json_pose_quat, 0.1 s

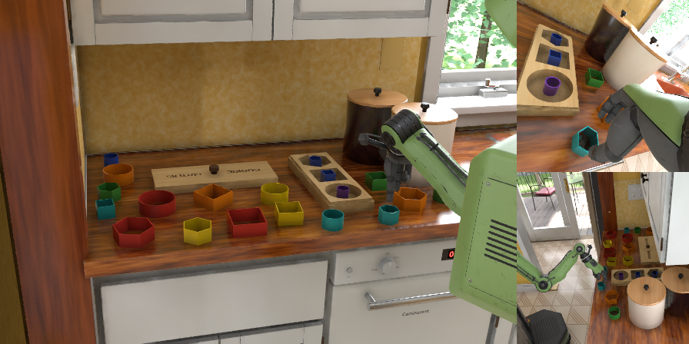R 536 -437 85, 0 0 -100, 44 -90 0, 48, tips 15 16 125, 24 79 125, 7 79 125, -10 40 66. Base. Camera -197 766 710, 65 -65 -39, -70 -71 2
{"arm": {"position": [0.536, -0.437, 0.085], "rotation": [0.000, -0.974, -0.225, 0.001], "gripper": 0.048, "thumb": [0.015, 0.016, 0.125], "index": [0.024, 0.079, 0.125], "middle": [0.007, 0.079, 0.125], "ring": [-0.010, 0.040, 0.066]}, "base": [0.000, 0.000, 0.000]}

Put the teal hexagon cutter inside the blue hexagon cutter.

{"arm": {"position": [0.537, -0.437, 0.074], "rotation": [0.000, -0.973, -0.231, 0.001], "gripper": 0.059, "thumb": [0.015, 0.010, 0.125], "index": [0.024, 0.084, 0.125], "middle": [0.007, 0.084, 0.125]}}
